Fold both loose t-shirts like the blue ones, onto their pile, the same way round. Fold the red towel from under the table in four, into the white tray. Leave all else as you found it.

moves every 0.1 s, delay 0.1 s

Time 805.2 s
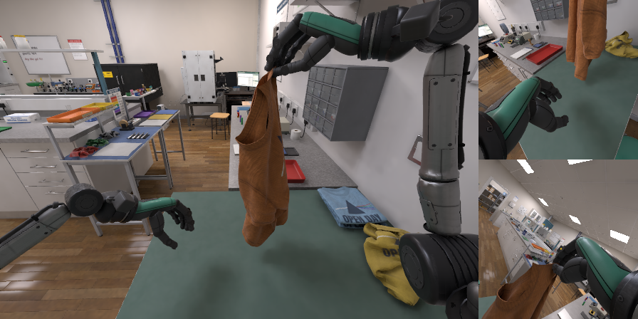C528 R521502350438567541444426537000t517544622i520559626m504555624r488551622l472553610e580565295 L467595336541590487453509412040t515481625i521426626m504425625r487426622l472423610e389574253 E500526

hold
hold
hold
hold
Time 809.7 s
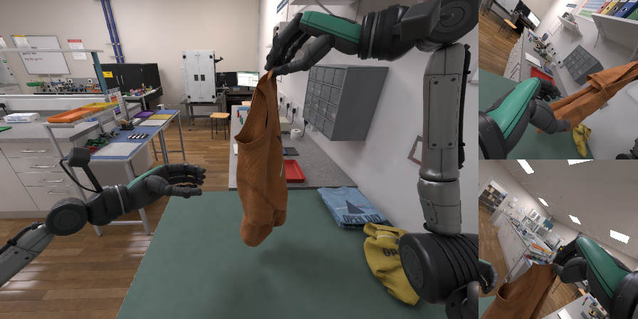C528 R521502350438567541444426537000t517544622i520559626m504555624r488551622l472553610e580565295 L480558340599514507507500400057t515489625i521417626m504417625r487417622l472414610e392582245 E500526

hold
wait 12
L514499503500502500500t500502500i500498500m500498500r500498500l501498500
L528499506500504500500
L533499508500505500500t500502500m500498500
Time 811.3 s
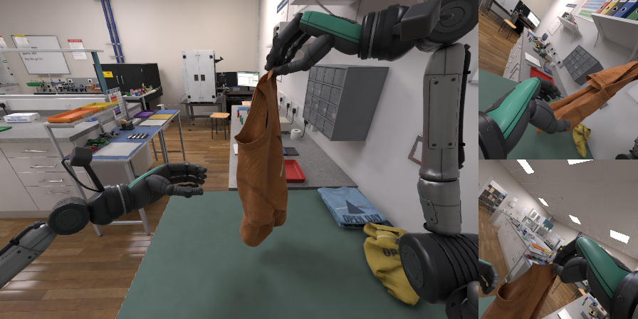C528 R521502350438567541444426537000t517544622i520559626m504555624r488551622l472553610e580565295 L484558341599514505505500400059t515490625i521416626m504416625r487416622l472413610e395585250 E500526

L532499507500505500500
L529498504500503500500
L525499501500502500500
L524499500500502500500
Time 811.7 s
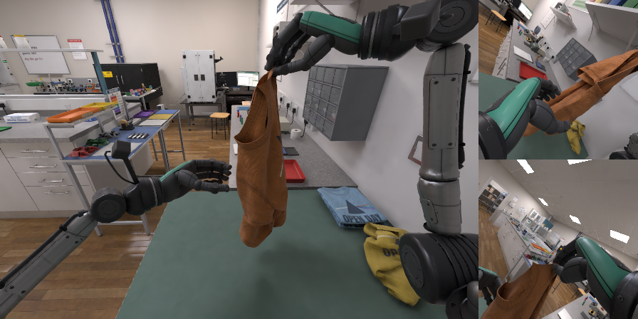C528 R521502350438567541444426537000t517544622i520559626m504555624r488551622l472553610e580565294 L496557343599514499499500400061t515491625i521415626m504415625r487415622l473412610e401587257 E500526

L522499500500502501500
L514500501
L505500501500500500500
hold
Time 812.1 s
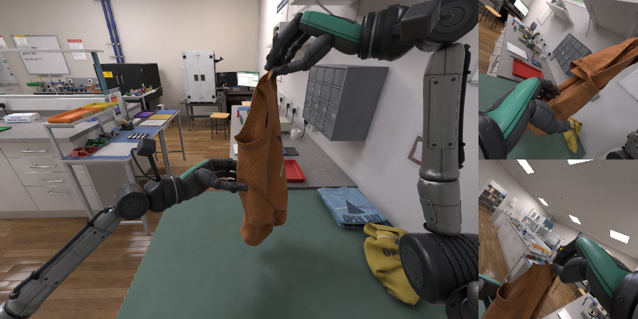C528 R521502350438567541444426537000t517544622i520559626m504555624r488551622l472553610e580565295 L505557343599514497497500400061t515491625i521415626m504415625r487415622l473412610e407589262 E500526

hold
hold
hold
hold
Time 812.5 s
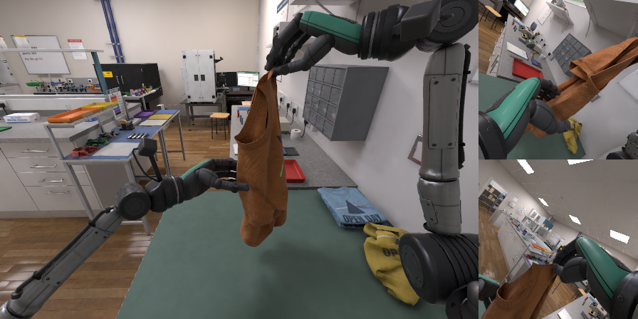C528 R521502350438567541444426537000t517544622i520559626m504555624r488551622l472553610e580565295 L505557343599514497497500400061t515491625i521415626m504415625r487415622l473412610e407589262 E500526

Lt500499500i500501500m500502500r500502500
Lt500498500m500501500r500503500l500503500
Lt500491500i500504500m500502500
Lt500498500i500503500m500502500l500501499
Lt500495500i500503500m500503500l500500499
Lt500502500i500500499m500501500
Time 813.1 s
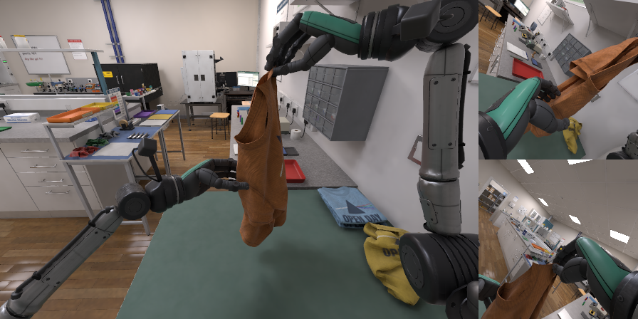C528 R521502350438567541444426537000t517544622i520559626m504555624r488551622l472553610e580565295 L505557343599514497497500400054t515486625i521418626m504417625r487417622l473415609e407589262 E500526

Lt500500499i500501500m500502500r500502500l500502500
Lt500499500i500501500m500501500r500503500l500504500
Lt500493499i500504500m500502499r500503500
Lt499500500i500501500m500501500
Lt500495500i500503500m500503500r500504500l500504500
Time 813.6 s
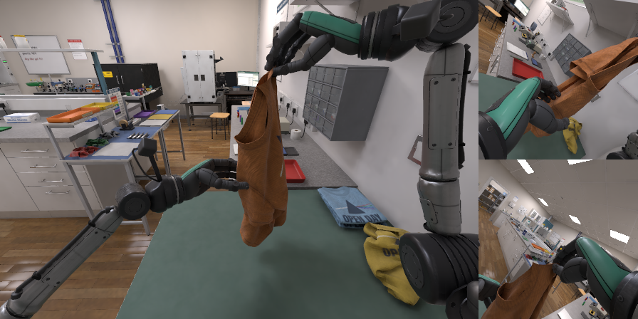C528 R521502350438567541444426537000t517544622i520559626m504555624r488551622l472553610e580565295 L505557343599514497497500400047t515483624i521421625m504420625r487420622l473419609e407589262 E500526

L500500500t500501500i500501500m500501500r500501500l500502500
Lm500501500r500503500l500502500
Lt500492499i500505500m500503500
Lt500500501i500501500m500501500
Lt500498500i500501500m500501500
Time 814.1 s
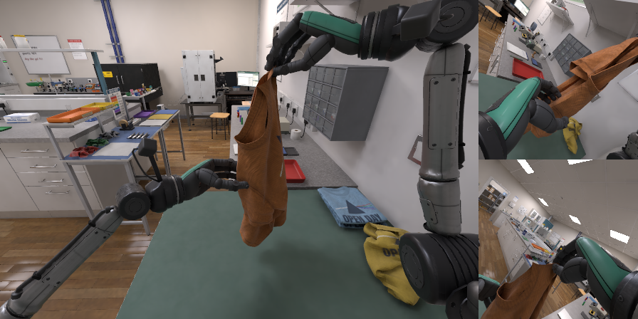C528 R521502350438567541444426537000t517544622i520559626m504555624r488551622l472553610e580565295 L505557343599514497497500400044t515481624i521424625m504422625r487424622l473422609e407589262 E500526

Li500502500m500501500r500502500l500503500
Lt500498500i500504500m500505500r500504500l500504500
Lt500498500
Lt500499500i500501500m500499500
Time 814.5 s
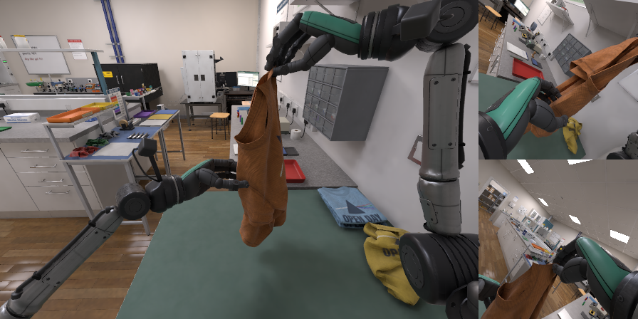C528 R521502350438567541444426537000t517544622i520559626m504555624r488551622l472553610e580565295 L505557343599514497497500400039t515479624i521427625m504425625r487426622l473424609e407589262 E500526

Lt500493499i500503500m500501500r500504500l500504500
Lt500497500i500504500m500504500
Lt500497500
Lt500502500i500501500m500502500
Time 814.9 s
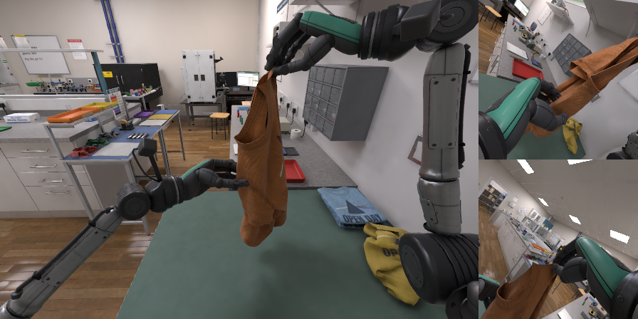C528 R521502350438567541444426537000t517544622i520559626m504555624r488551622l472553610e580565295 L505557343599514497497500400031t515475624i521430625m504428625r487431622l473428609e407589262 E500526

Lt501492498i500505499m500501499r500504500l500504500
Lt500501500i500501500m500501500r500502500l500501500
L500499501t500498501i500503500m500504500r500503500l500503500
Lt499500501r500501500
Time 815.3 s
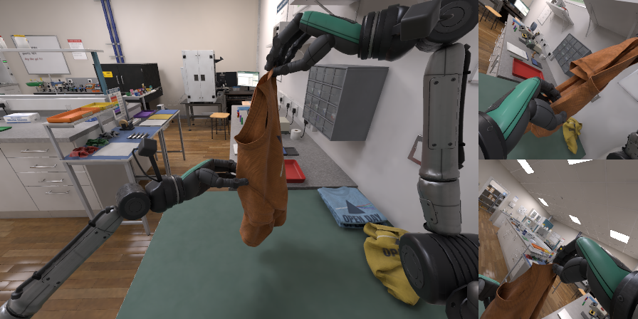C528 R521502350438567541444426537000t517544622i520559626m504555624r488551622l472553610e580565295 L505557343599514497497500400024t516471623i521434625m504431625r487434622l473431609e407589262 E500526

L500500500t500499500i500501500m500501500r500502500l500503500
Lt501487496i500507498m500503499r500505500l500505500
Lt502479493i500512496m500505498
Lt502475491i500514496m500507498
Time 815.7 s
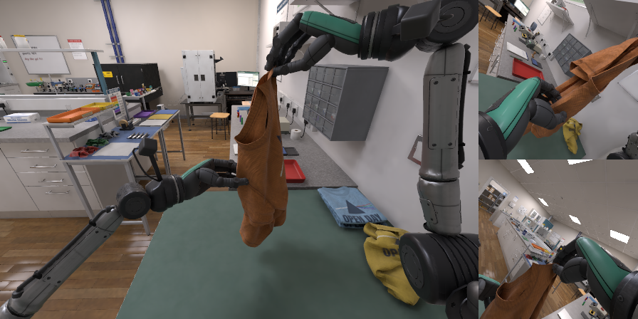C528 R521502350438567541444426537000t517544622i520559626m504555624r488551622l472553610e580565295 L505557344599514497497500400014t516466622i521439624m504435624r487438622l472436609e407589262 E500526

Lt502482493m500506498l500502500
Lt502486494i499510497m500505499r500502500l500502500
Lt502486494i499512496m500504499r500503500l500503500
Lt502485493i499513495m500504499r500504500l500503500
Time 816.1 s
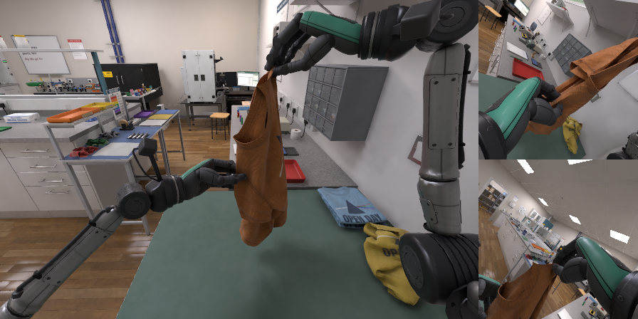C528 R521502350438567541444426537000t517544622i520559626m504555624r488551622l472553610e580565295 L505557344599514497497500400000t516455620i521442624m504441623r487440622l472439609e407589262 E500526

Lt502484493i499514495m500504499l500503500
Lr500503500l500503500
Lt502484492i499515494m500504499
Lt503483492i499516494m501505499r500502500l500502500
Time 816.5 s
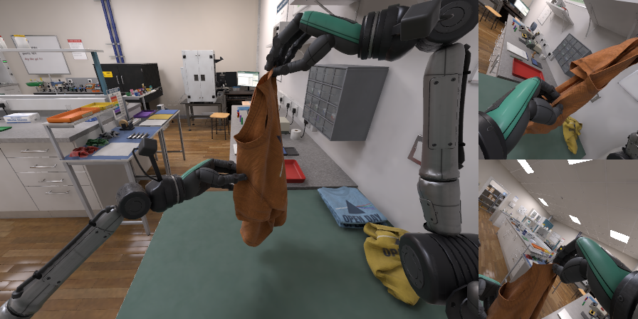C528 R521502350438567541444426537000t517544622i520559626m504555624r488551622l472553610e580565295 L505557344599514497497500400000t516454620i521442624m504443623r487444622l472442609e407589262 E500526

hold
Lr500501500l500501500
Lt503482491i500517494m500505498r500502500l500502500
Lt503481491
hold
Li500518493m500506498r500501500
Lt503480490l500501500
Lr500501500
Lt504479490
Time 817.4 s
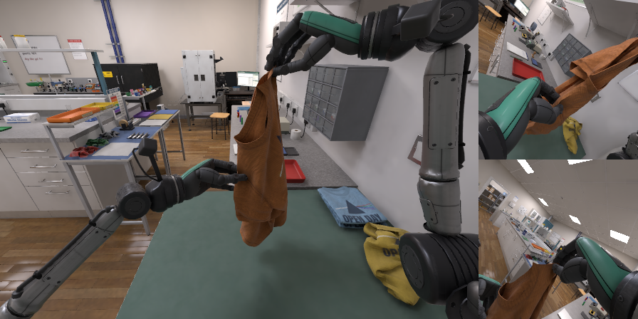C528 R521502350438567541444426537000t517544622i520559626m504555624r488551622l472553610e580565295 L505557344599514497497500400000t515455621i519443626m504445624r487448622l472446609e407589262 E500526

Li500519492m501506497r500501500l500501500
hold
L500499500
Lt504479489
Li504519493
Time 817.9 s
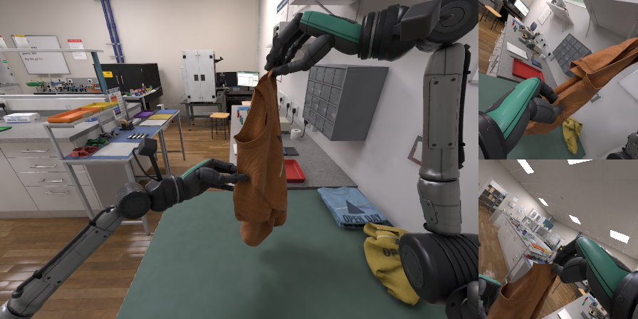C528 R521502350438567541444426537000t517544622i520559626m504555624r488551622l472553610e580565295 L505557344599514497497500400000t514455621i516443625m504445624r487449622l472447609e407589262 E500526

hold
hold
Lm500505498r500501500l501501500
Lt501478489
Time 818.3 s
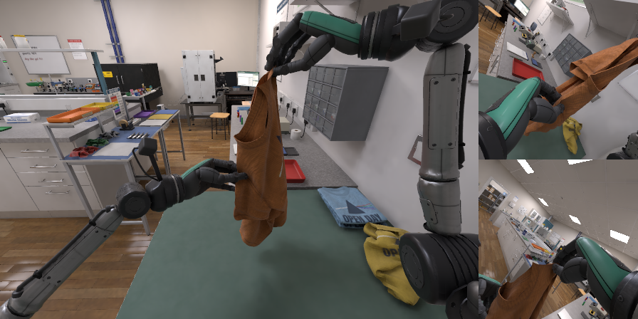C528 R521502350438567541444426537000t517544622i520559626m504555624r488551622l472553610e580565295 L505557344599514497497500400000t518455622i523444626m505447623r487449622l472447609e407589262 E500526

hold
Li497519492m500504498
Lr500501500
hold
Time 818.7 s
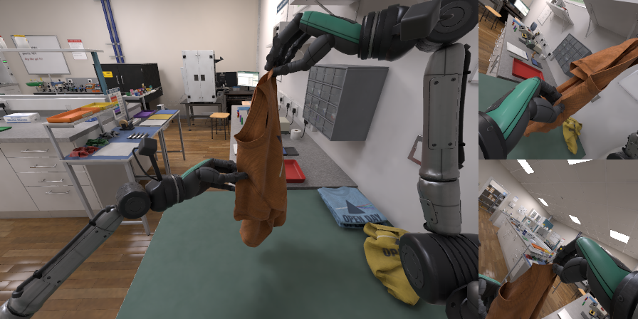C528 R521502350438567541444426537000t517544622i520559626m504555624r488551622l472553610e580565295 L505557344599514497497500400000t519454622i525444626m504448623r487450622l473448609e407589262 E500526

Lt500478489m500504499l500501500
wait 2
Lt500478488r500501500
Li494520492l500501500
hold
Lt499477488m501503498
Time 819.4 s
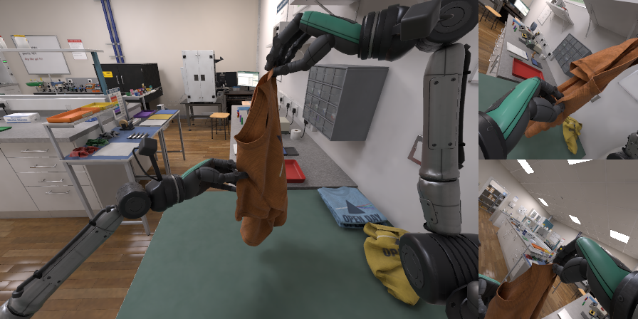C528 R521502350438567541444426537000t517544622i520559626m504555624r488551622l472553610e580565295 L505557344599514497497500400000t519453622i530446626m504450623r487452622l473450609e407589262 E500526

Li490517493
hold
hold
Lm500505498
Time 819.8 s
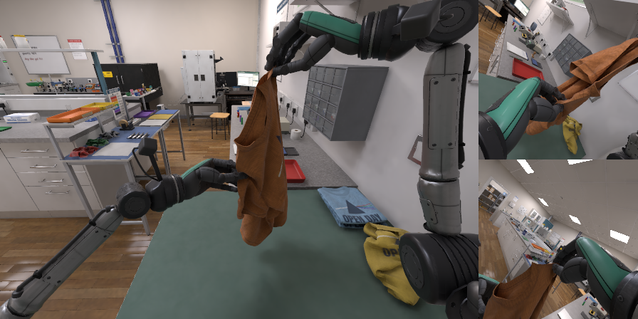C528 R521502350438567541444426537000t517544622i520559626m504555624r488551622l472553610e580565295 L505557344599514497497500400000t518452621i529446626m505449623r487452622l473450609e407589262 E500526

hold
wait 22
R506505498496501503500 L493494500504500504500
R513510496492502507500e501514493 L486488501507499508500
R515512495490502508500e501516492 L483485501508499509500
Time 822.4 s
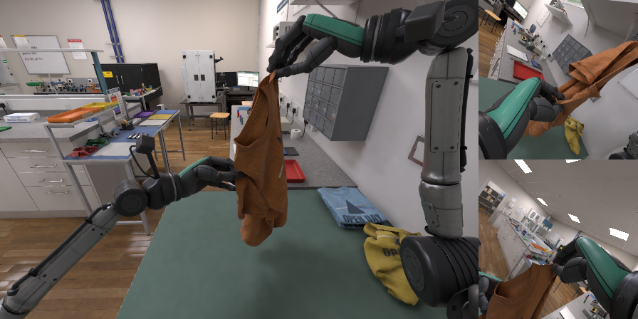C528 R523505349435566538448425542000t517544622i520559626m504555624r488551622l472553610e580568293 L502555344598520498497505400000t517452621i529446626m504449623r487452622l473450609e405587263 E500526

R515513495489502507500 L483485502509499509500
R515513495489502507500 L483486502509499510500
R515512495489502507500 L484485501509499510500
R513514497490502507500 L486485500509499509500
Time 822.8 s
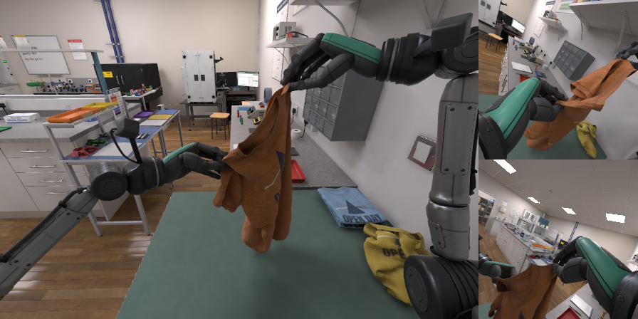C528 R529509347430564530457428554000t517544622i520559626m504555624r488551622l472553610e582573290 L495550345595532503497516401000t517452621i529446626m504449623r487452622l473450609e401582264 E500526

R511515499490503507500 L488483499509499509500i491517492
R510515500489503507500 L489482498509499509500
R510515500489502507500 L489482498509499509500
R509516500490502507500 L490482498509499509500
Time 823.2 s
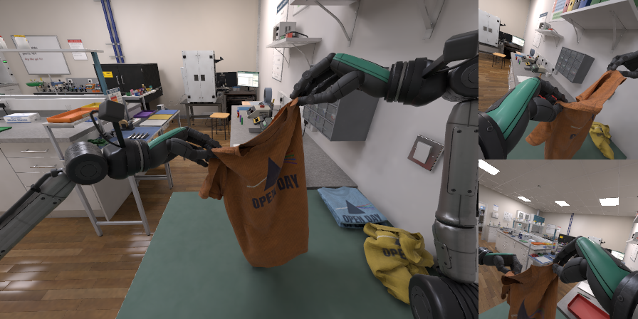C528 R534516346424561523467433567000t517544622i520559626m504555624r488551622l472553610e583579286 L490543345589544509496529404000t517451621i529447626m504448624r487452622l473450609e397576264 E500526

R508516500490502507500 L491482497509499510500i491515493
R506517499490502507500 L493481498509499510500
R503519499490502507500 L496480498509499509500
R501519500489503507500 L498480498509499509500
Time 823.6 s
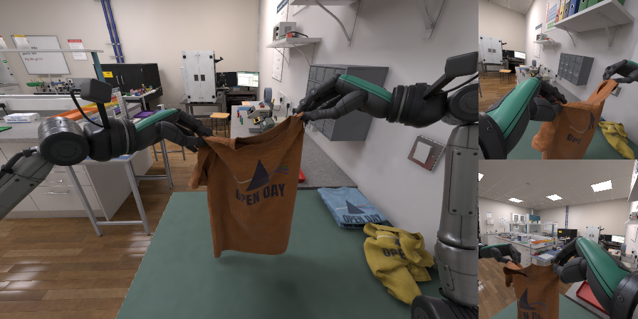C528 R536523346418555516476441577000t517544622i520559626m504555624r488551622l472553610e583586281 L486536344581555518492541409000t516450621i527448625m504447624r487452622l473450609e394571266 E500526

R501519500489503507500 L498480498509499509500i492516493
R501519499490502507500 L498480498509499509500
R501517499491502507500e491513488 L499481497508499509500i495518492
R501510499494501504500 L500487498505499505500t506481490i500522491
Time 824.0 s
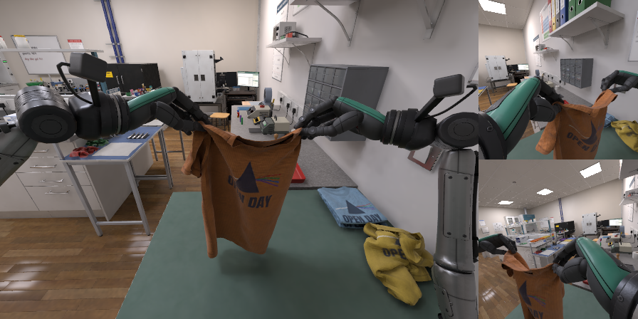C528 R537532346413548512485452587000t516544622i520559626m504555624r488551622l472553610e581592275 L485527343573563527487551415000t512450621i519442627m503447624r487452622l473450609e394565270 E500526

hold
hold
R499500500500500500500 Li501524490
R500500500
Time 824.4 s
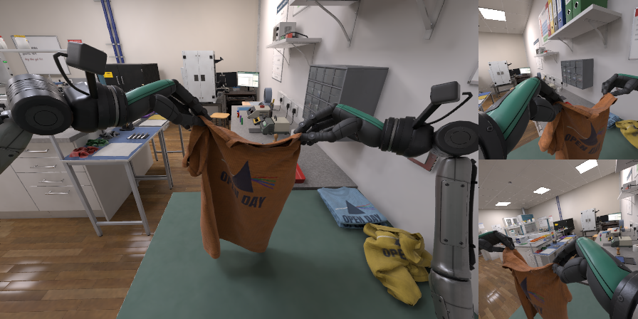C528 R537533345412546510487455588000t516544622i520559626m504555624r488551622l472553610e579594273 L485525343571564529486553416000t513451621i519441627m503447625r487452622l473450609e394563271 E500526

hold
Lt504480489
hold
hold
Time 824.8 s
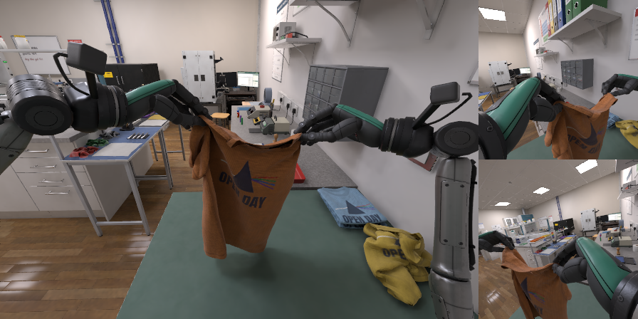C528 R537534345412546510487455588000t516544622i520559626m504555624r488551622l472553610e579594274 L485525343571564529486553416000t515451621i521441627m504446625r487452622l473450609e394563271 E500526

hold
hold
hold
hold
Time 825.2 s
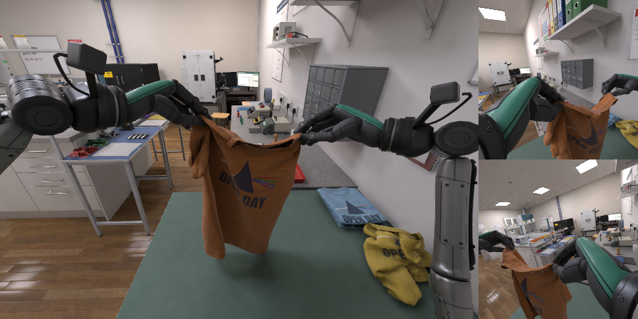C528 R537533345412546510487455588000t516544622i520559626m504555624r488551622l472553610e579594274 L485525343571564529486553416000t515451621i521441627m504446625r487452622l473450609e394563271 E500526

hold
hold
hold
hold
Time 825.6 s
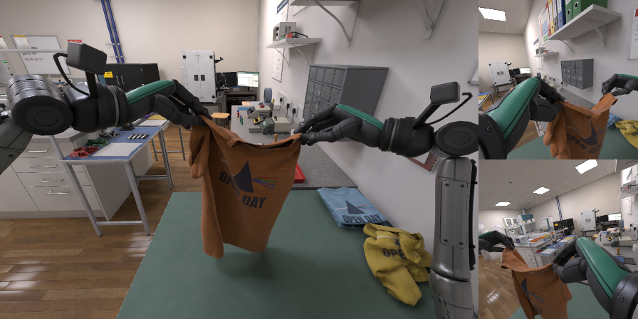C528 R537533345412546510487455588000t516544622i520559626m504555624r488551622l472553610e579594274 L485525343571564529486553416000t515451621i521441627m504446625r487452622l473450609e394563271 E500526

hold
hold
hold
hold
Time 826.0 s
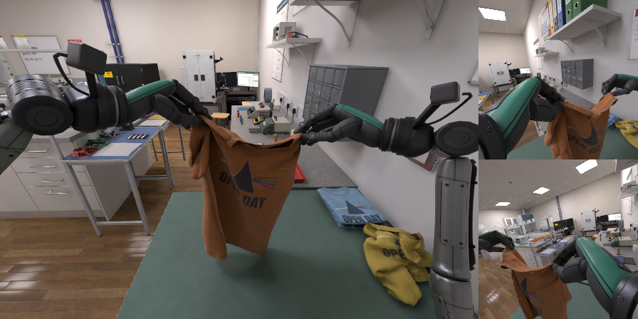C528 R537533345412546510487455588000t516544622i520559626m504555624r488551622l472553610e579594273 L485525343571564529486553416000t515451621i521441627m504446625r487452622l473450609e394563271 E500526

hold
hold
hold
hold
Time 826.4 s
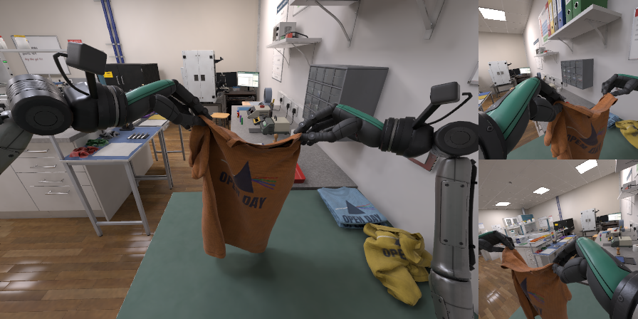C528 R537534345412546510487455588000t516544622i520559626m504555624r488551622l472553610e579594273 L485525343571564529486553416000t515451621i521441627m504446625r487452622l473450609e394563271 E500526

hold
hold
hold
hold
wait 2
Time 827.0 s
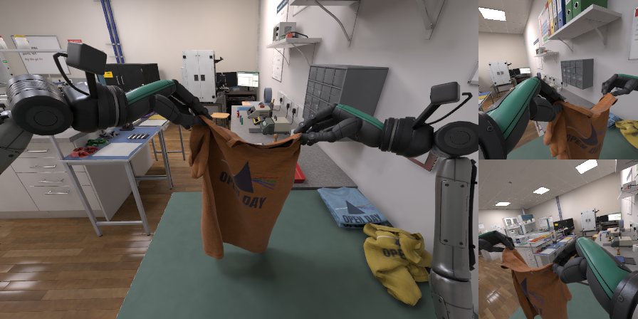C528 R537533345412546510487455588000t516544622i520559626m504555624r488551622l472553610e579594273 L485525343571564529486553416000t515451621i521441627m504446625r487452622l473450609e394563271 E500526

hold
hold
hold
hold
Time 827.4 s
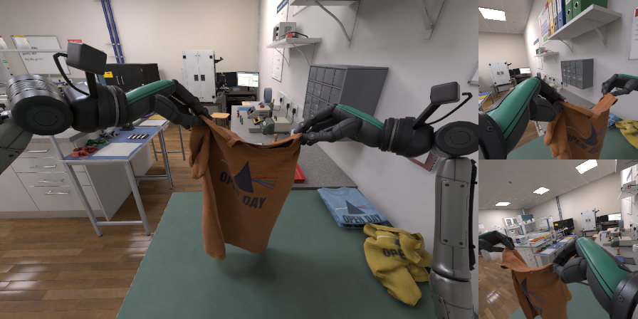C528 R537534345412546510487455588000t516544622i520559626m504555624r488551622l472553610e579594273 L485525343571564529486553416000t515451621i521441627m504446625r487452622l473450609e394563271 E500526

hold
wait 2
R496507500496501503500 L503492499504500504500
R493515499491502506500 L506484498508499508500
R492518498490503508500 L507481498509499510500
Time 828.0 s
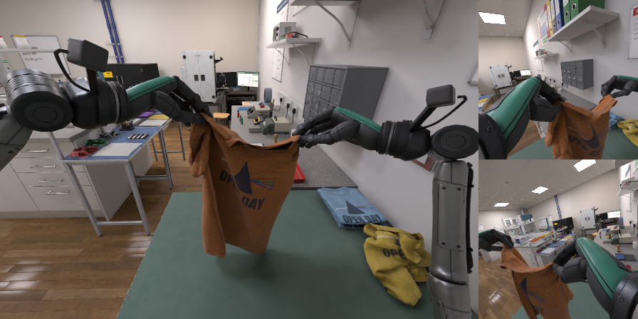C528 R536536346411544509489459590000t516544622i520559626m504555624r488551622l472553610e579595273 L485523343568566532484556419000t515451621i521441627m504446625r487452622l473450609e394563272 E500526

R492518498490503508500e498512484 L508481498509499510500
R492518499489502507500e505510484 L508481498509499510500
R492517499489502507500e501509485 L508481498509499509500
R489515499490502507500e495509486 L510483498509499509500
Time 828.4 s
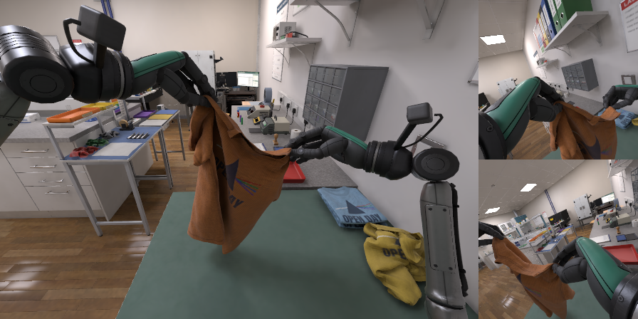C528 R532543345406535506497473596000t516544622i520559626m504555624r488551622l472553610e577600266 L488515343557571542476563426000t515451621i521441627m504446625r487452622l473450609e398556279 E500526

R485513498490503507500e498507487 L513486498509499509500
R484512498490503507500e503506487 L514487498509499509500
R485513498490502507500e499506489 L515488498509499509500
R485513499490502508500e493507490 L516488498509499509500
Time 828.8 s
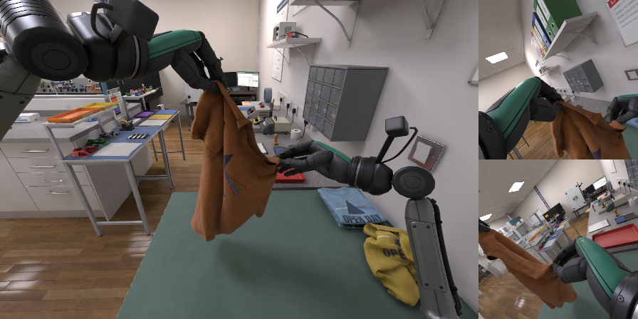C528 R525550344403524505503490599000t516544622i520559626m504555624r488551622l472553610e576604259 L494508343545571553467569436000t515451621i521441627m504446625r487452622l473450609e403549286 E500526

R485511499490502507500e496505490 L514488498509499509500
R491506499494502504500e500502494 L508492498
R497502499498501501500
L500500500500500500500
